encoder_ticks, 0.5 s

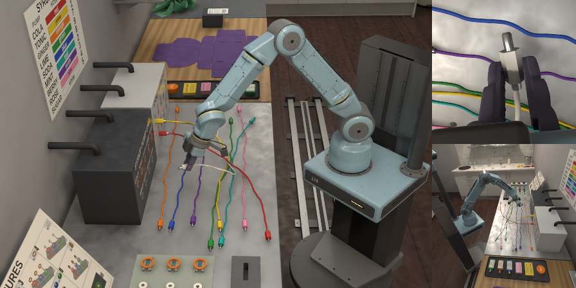R joints 41 33 18 104 -30 24 11, 578 -262 111, 38 -17 -91, -40 -92 0, 16. Torso joints 516. Base. Camera 1356 788 1128, -53 -62 -58, -74 67 -3
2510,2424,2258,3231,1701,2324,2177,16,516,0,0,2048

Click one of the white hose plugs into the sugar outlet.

2463,2496,2107,3157,1724,2312,2323,0,516,0,0,2048
